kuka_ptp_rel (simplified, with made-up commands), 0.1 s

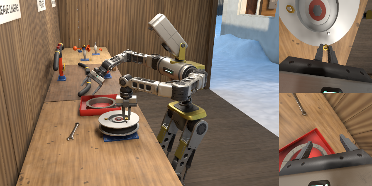R joints 95 73 -97 111 -120 51 -5, 541 -330 170, 71 5 -71, 58 -61 54, 90. L joints 93 37 -89 94 -88 92 120, 475 153 141, 1 0 -100, -89 45 -1, 16. Torso joints 421. Base. Camera 1026 1362 753, -44 -84 -33, -89 46 0

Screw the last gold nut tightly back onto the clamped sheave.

L: PTP_REL {A1 -0.03, A2 -0.81, A3 0.13, A4 1.10, A5 0.07, A6 -0.13, A7 10.47}
L: GRIP(7.6)
